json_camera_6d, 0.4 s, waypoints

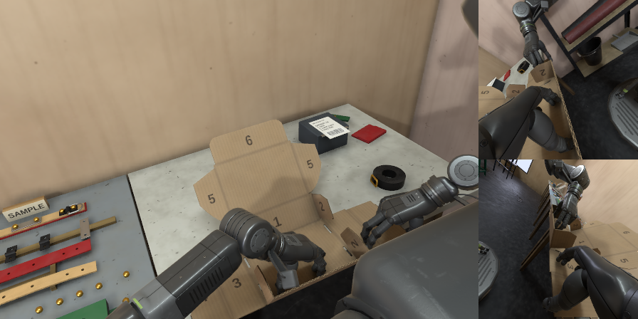R 341 188 797, -15 82 56, -98 -7 -16, 78, tips 15 0 124, 23 93 126, 6 93 125, -10 41 66, -22 39 60. L 127 252 728, 9 81 58, -87 35 -35, 78, tips 15 0 124, 24 -93 125, 6 -93 125, -10 -40 66, -21 -40 59. Base. Camera 658, -10 -81 -58
{"right": {"position": [0.341, 0.188, 0.797], "rotation": [0.096, 0.575, -0.812, -0.985, -0.065, -0.163], "gripper": 0.078, "thumb": [0.015, 0.000, 0.124], "index": [0.023, 0.093, 0.126], "middle": [0.006, 0.093, 0.125], "ring": [-0.010, 0.041, 0.066], "little": [-0.022, 0.039, 0.060]}, "left": {"position": [0.127, 0.252, 0.728], "rotation": [0.483, 0.473, -0.737, -0.871, 0.348, -0.347], "gripper": 0.078, "thumb": [0.015, 0.000, 0.124], "index": [0.024, -0.093, 0.125], "middle": [0.006, -0.093, 0.125], "ring": [-0.010, -0.040, 0.066], "little": [-0.021, -0.040, 0.059]}, "base": [0.000, 0.000, 0.000]}

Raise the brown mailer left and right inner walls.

{"right": {"position": [0.339, 0.186, 0.800], "rotation": [0.105, 0.573, -0.813, -0.984, -0.061, -0.170], "gripper": 0.078, "thumb": [0.015, 0.000, 0.125], "index": [0.023, 0.093, 0.126], "middle": [0.006, 0.093, 0.125], "ring": [-0.010, 0.041, 0.066], "little": [-0.021, 0.039, 0.060]}, "left": {"position": [0.127, 0.252, 0.728], "rotation": [0.483, 0.472, -0.737, -0.871, 0.349, -0.347], "gripper": 0.079, "thumb": [0.014, 0.001, 0.124], "index": [0.024, -0.094, 0.125], "middle": [0.006, -0.093, 0.125], "ring": [-0.010, -0.040, 0.066], "little": [-0.021, -0.040, 0.059]}, "base": [0.000, 0.000, 0.000]}
